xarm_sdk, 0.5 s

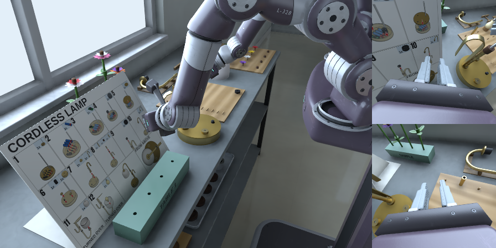R 585 -97 933, 73 38 -57, 47 -88 0, 29. L 541 245 954, 68 -48 -55, -57 -82 1, 20. Base. Camera 140 864 1421, 36 -76 -55, -90 -43 0
right.set_servo_cartesian([584.7, -97.1, 932.7, 179.8, -55.1, 27.9])
right.set_gripper_position(261)
left.set_servo_cartesian([541.2, 245.3, 953.7, 178.9, -56.6, -33.8])
left.set_gripper_position(184)
base.move(0.0, 0.0, 0.0)

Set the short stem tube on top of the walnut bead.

right.set_servo_cartesian([636.9, -172.9, 889.6, 179.6, -57.9, 16.1])
left.set_servo_cartesian([541.6, 244.9, 953.5, 178.9, -56.6, -33.9])
